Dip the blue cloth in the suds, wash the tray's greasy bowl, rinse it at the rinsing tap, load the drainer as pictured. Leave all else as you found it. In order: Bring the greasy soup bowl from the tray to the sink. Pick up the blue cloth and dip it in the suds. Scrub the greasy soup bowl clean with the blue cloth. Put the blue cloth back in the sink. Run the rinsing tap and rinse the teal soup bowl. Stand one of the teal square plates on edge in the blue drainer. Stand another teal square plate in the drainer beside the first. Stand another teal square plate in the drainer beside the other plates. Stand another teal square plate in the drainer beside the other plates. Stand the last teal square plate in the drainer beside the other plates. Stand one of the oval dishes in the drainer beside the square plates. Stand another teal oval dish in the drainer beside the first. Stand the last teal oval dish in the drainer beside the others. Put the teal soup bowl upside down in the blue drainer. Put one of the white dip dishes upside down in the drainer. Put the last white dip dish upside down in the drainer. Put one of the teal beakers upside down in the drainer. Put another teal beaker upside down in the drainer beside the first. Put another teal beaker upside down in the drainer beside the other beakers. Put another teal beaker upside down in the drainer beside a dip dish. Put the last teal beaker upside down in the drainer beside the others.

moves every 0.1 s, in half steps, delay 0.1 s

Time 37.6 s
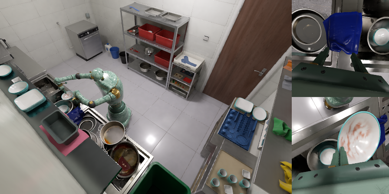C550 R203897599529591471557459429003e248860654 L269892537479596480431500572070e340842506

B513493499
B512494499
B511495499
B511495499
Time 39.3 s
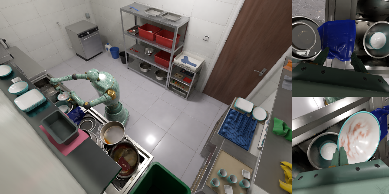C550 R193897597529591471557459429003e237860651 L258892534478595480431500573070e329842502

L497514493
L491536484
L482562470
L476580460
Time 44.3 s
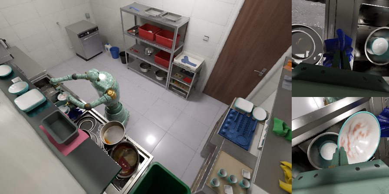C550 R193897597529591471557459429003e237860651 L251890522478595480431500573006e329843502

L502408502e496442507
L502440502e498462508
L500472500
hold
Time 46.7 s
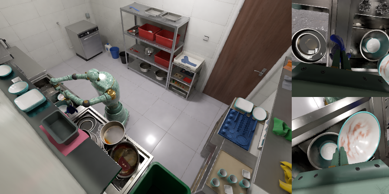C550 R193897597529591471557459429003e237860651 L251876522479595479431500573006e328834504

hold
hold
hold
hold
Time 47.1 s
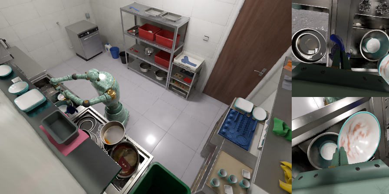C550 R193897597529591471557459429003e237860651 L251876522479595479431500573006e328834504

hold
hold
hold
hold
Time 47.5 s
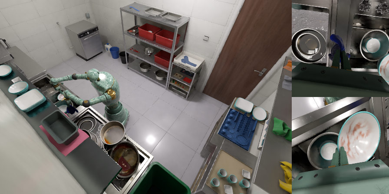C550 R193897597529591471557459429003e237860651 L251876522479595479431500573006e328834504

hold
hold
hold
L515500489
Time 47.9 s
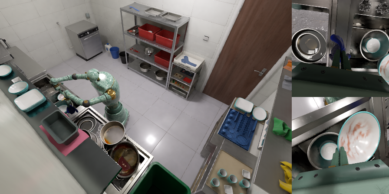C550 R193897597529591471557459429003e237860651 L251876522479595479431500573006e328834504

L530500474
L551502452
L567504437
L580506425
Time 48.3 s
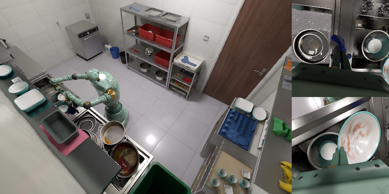C550 R193897597529591470557459429003e237860651 L261876513478595479431500573006e337835492

L585506420
L587506418
L587508418
L585508420
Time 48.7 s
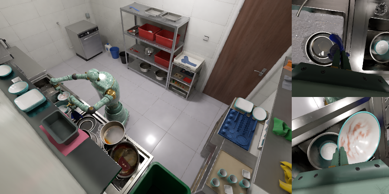C550 R193897597529591470557459429003e237860651 L279878496478595479431500573006e355838477

L585508420
L583508420
L579516419500496498500
L571530415498492500500
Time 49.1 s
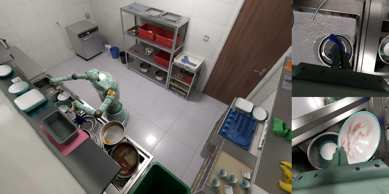C550 R193897597529591470557459429003e237860651 L294880481478595480431500572006e376842468

L561542415498488502500
L553554413495484503500
L550560412495482505500
L544564417495482505500
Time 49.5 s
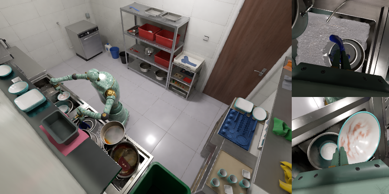C550 R193897597529591470557459429003e237860651 L306890463479595476424500566006e391850467

L539566422495484503500
L529572441495488503500
L519580459496492501500
L508586473
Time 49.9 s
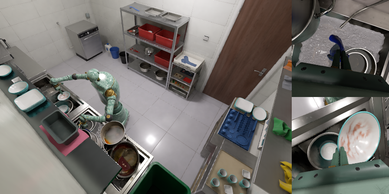C550 R193897597529591471557459429003e237860651 L314908447480594471418500557006e397857468

L502592482
L499592487
L498592489
L500588490
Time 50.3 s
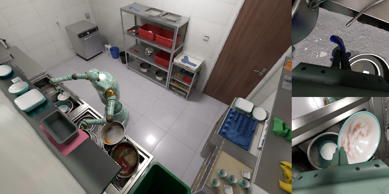C550 R193897597529591471557459429003e237860651 L314928443480594471418500557006e396866470

L500582492
L501562494
L502542500
L505518507
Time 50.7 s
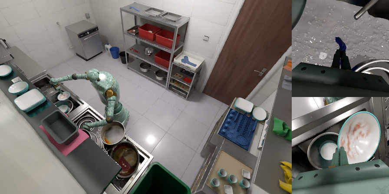C550 R193897597529591471557459429003e237860651 L315941442480594471418500557006e395872473

L506502510
L506482510
L506460511
L504430511
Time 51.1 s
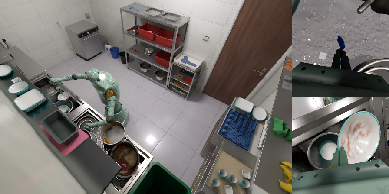C550 R193897597529591471557459429003e237860651 L316940444480593470418500557006e397871472

L504406511
L502390511
L502386511
L501382513
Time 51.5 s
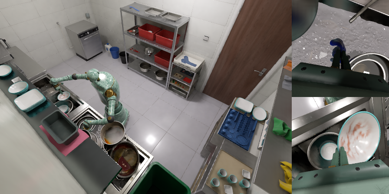C550 R193897597529591470557459429003e237860651 L316920446479593470418500557006e400862469

L502380511
L502388511
L502396511
L502418509
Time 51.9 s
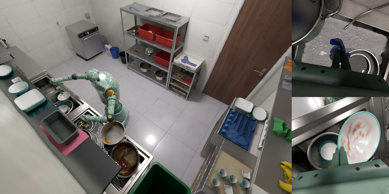C550 R193897597529591471557459429003e237860651 L317894448480593470418500557006e400852467

L503442507
L502470502
hold
L500498500
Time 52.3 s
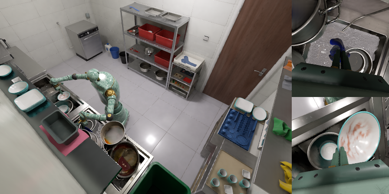C550 R193897597529591471557459429003e237860651 L317886449480593471418500557006e399848466

hold
hold
R512498490 L498496508503496503500
R527500477498502502500 L497490516507490504500
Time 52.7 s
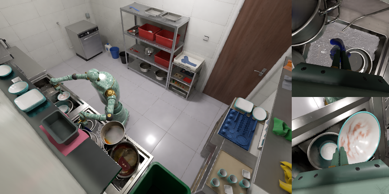C550 R193897596529591470557459429003e237860652 L317886449480593471418500557006e399848466

R548500459497506503500 L492484527514484503500
R565500446495508503500 L488480536518480504500
R575502436495508503500 L483476541522476505500
R583502430495508505500 L483476543523474505500
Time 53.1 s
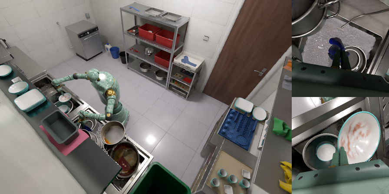C550 R206898585524592468554460426003e239862656 L314882456480596480410491543006e395845466

R583502428495508505500 L484476544523474505500
R585502428493508503500e504524491 L484474544523474505500
R585502428493508503500e502528480 L483474543523474505500
R583502428495508505500e500526471 L483476543523474505500
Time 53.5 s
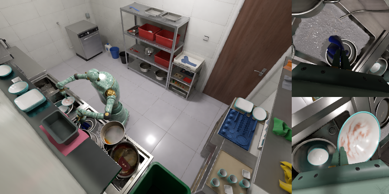C550 R224899570518591463551459424003e240867655 L310878465480598492404482523005e392841466

R583500428495508505500e498526463 L483474543523474505500
R585500426495508505500 L483474543523476507500
R585502428495508505500 L483474543521476507500
R583500428493508505500 L483472543523474505500
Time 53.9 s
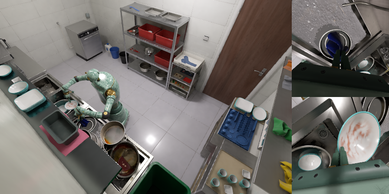C550 R239899556512591461548460422003e239872645 L307873473477597503403477504005e389838466

R583500430493508505500 L483472543523474505500
R583500430495508505500e507528422 L483474543523476505500
R583500428495508505500e513528413 L483474543523476507500
R583502428495508505500e517524410 L481474543523474507500
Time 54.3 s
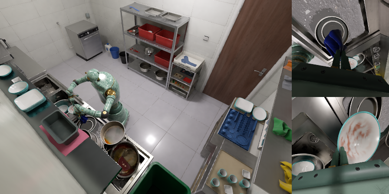C550 R257900541506590457544459420003e241878628 L303868482472595514405475481005e387836466

R585502428495508505500e522518407 L481474541522474505500
R582500432495508505500e526514407 L484476537520478504500
R577500435495508505500e531512411 L487480530515484505500
R572500440495508505500 L491486521511488504500
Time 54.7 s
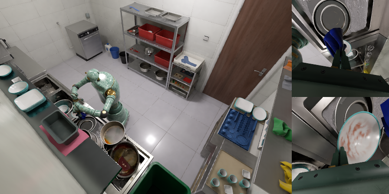C550 R276901523498589454540459418003e246881608 L298863491465591523412476460005e386834467

R557500455495504503500 L498492510
R537498471496502501500 L501496504502498500500
R517498485
hold
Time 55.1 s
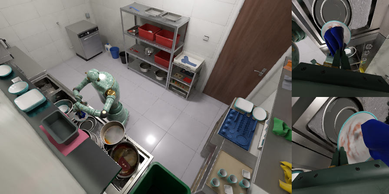C550 R285901516495588452539458418003e251881598 L298862492463590524413476457005e386834467

hold
hold
hold
hold
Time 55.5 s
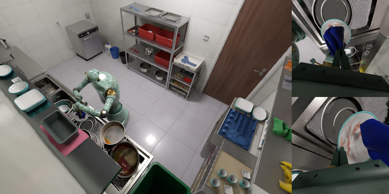C550 R284901516496588452539458418003e251881598 L298862492464590524413476457005e386834467

hold
hold
L500498500502500500500
hold
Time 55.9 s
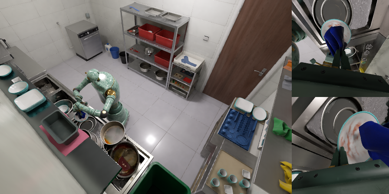C550 R284901516496588452539458418003e251881598 L298862492464590524413476457005e386834467

hold
hold
R502498502
L502498502
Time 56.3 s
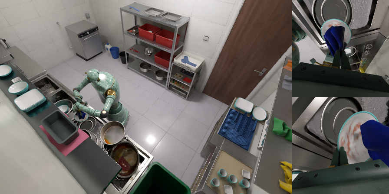C550 R284901516496588452539458418003e251881598 L298862492464590525413476457005e386834467

hold
hold
hold
hold
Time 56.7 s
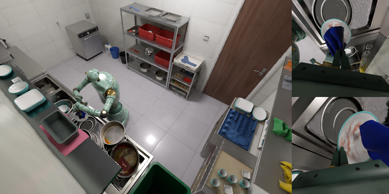C550 R284901516496588452539458418003e251881598 L298862492464590525413476457005e386834467

hold
hold
hold
hold
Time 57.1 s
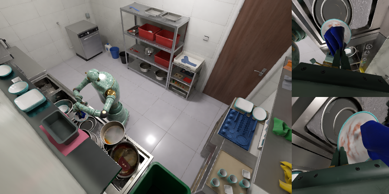C550 R284901516496588452539458418003e251881598 L298862492463590525413476457005e386834467

hold
hold
hold
hold
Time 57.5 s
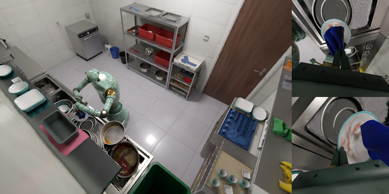C550 R284901516496588452539458418003e251881598 L298862492464590525413476457005e386834467

hold
hold
hold
hold
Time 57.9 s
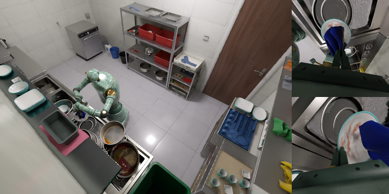C550 R284901516496588452539458418003e251881598 L298862492464590525413476457005e386834467

hold
hold
hold
L497514505
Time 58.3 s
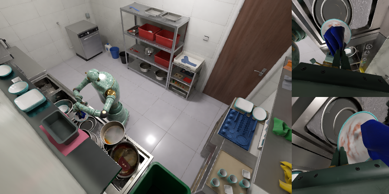C550 R284901516496588452539458418003e251881598 L298862492464590525413476457005e386834467

L492532510
L484560517e490526500
L477582520
L479592520
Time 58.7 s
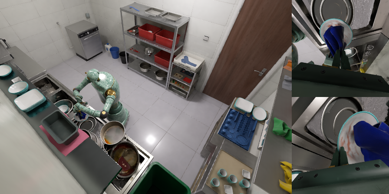C550 R284901516496588452539458418003e251881598 L295871495464590525413477457005e384840467

L482594517
L487596514
L490590508
L494586507
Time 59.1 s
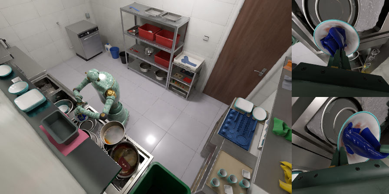C550 R284902516495588453539458418003e251881598 L291892498464590525413477457005e381852468

L493572505
L489552502
L487532495
L494516482
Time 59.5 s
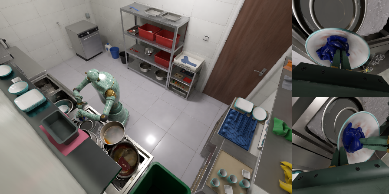C550 R284902516495589454538459417004e251881598 L289905498463589525413476457005e380858469

L503508476498498500500
R504492501 L522508482
L538510494
L537512516
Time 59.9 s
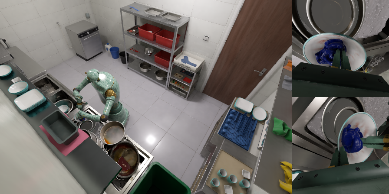C550 R285902516496589454539459418004e251881598 L292907495463589525413476456005e384859469

R500492502496502501500 L523512536
L501508545
L478502544
R500494498 L461494530
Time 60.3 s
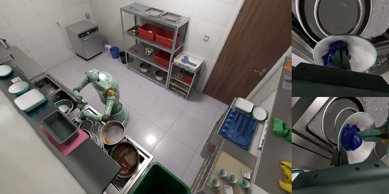C550 R284902517495589454539460417005e251881598 L294908502463590524413476456005e383860469

L452488512
L455482490
L465478472
L485480458
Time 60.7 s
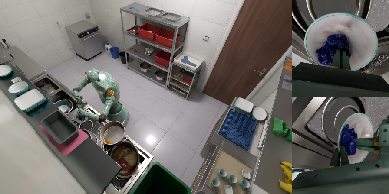C550 R284902516493588453538459417004e251881598 L284905501464590525413477457005e375858471

L502486451
L523494452
L539502461
L549508480
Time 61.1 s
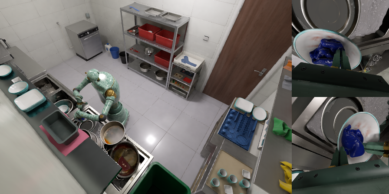C550 R284902516495588453538458418003e251881598 L288904492463590524413476456005e380858469

L552512497
L550514517
L542514534
L525512546
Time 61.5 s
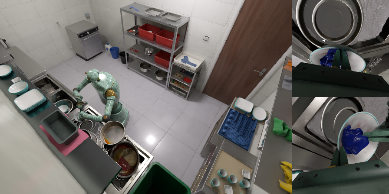C550 R284902516495588453539458418003e251881598 L297907493463590524413476456005e390859468

L509508555
L490506557
L475502552
L461500541
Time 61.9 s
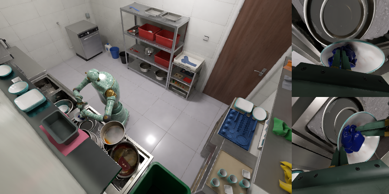C550 R284902517494589454539460417003e251881598 L297908505463590524413476456005e386860469

L449496526e443496508
L445490511
L449484499
L465488499
